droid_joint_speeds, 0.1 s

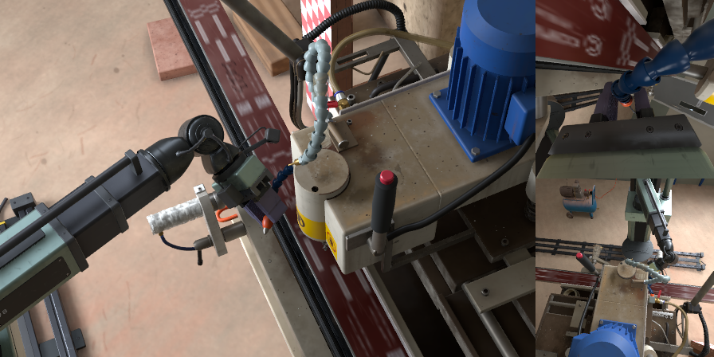R joints -19 69 69 -51 -82 -15, 628 56 981, 39 -68 -63, 43 -47 77, 26. Torso joints 625. Base. Camera 414 -734 2308, 15 54 -83, 93 -37 -8

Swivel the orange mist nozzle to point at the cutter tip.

[0.00, 0.000, 0.000, 0.00, 0.00, 0.00, 1.00, 0.000, 0.000, 0.000, 0.00]
